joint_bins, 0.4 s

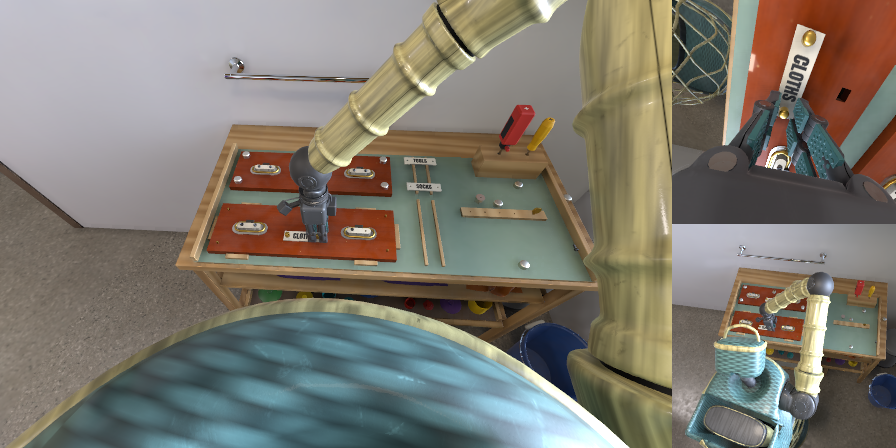R joints 121 -5 46 114 -69 -39 -3, 520 157 53, -1 -1 -100, 99 17 -1, 20. Torso joints 665. Base. Camera 120 16 702, 55 13 -82, 22 -97 0

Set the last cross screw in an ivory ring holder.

138 144 133 137 134 120 118 91 127 128 128 128
